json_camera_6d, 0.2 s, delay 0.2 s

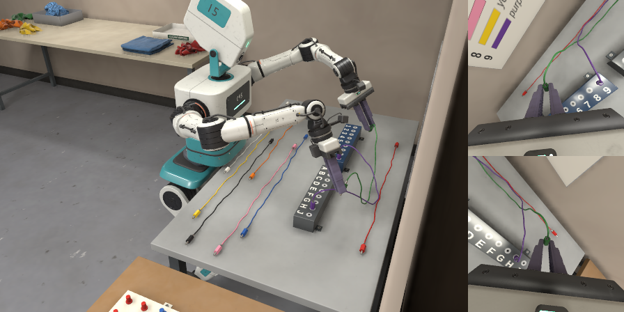R 327 99 1282, 37 91 20, 13 16 -98, 14. L 528 -118 1626, 49 80 36, -81 56 -15, 15. Base. Camera 923, -2 -85 -52
{"right": {"position": [0.327, 0.099, 1.282], "rotation": [0.921, -0.385, 0.058, 0.128, 0.159, -0.979], "gripper": 0.014}, "left": {"position": [0.528, -0.118, 1.626], "rotation": [0.328, 0.221, -0.919, -0.811, 0.565, -0.153], "gripper": 0.015}, "base": [0.000, 0.000, 0.000]}

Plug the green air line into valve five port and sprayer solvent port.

{"right": {"position": [0.318, 0.069, 1.311], "rotation": [0.870, -0.437, -0.229, -0.115, 0.271, -0.956], "gripper": 0.008}, "left": {"position": [0.505, -0.133, 1.631], "rotation": [0.474, -0.039, -0.879, -0.702, 0.587, -0.404], "gripper": 0.008}, "base": [0.000, 0.000, 0.000]}
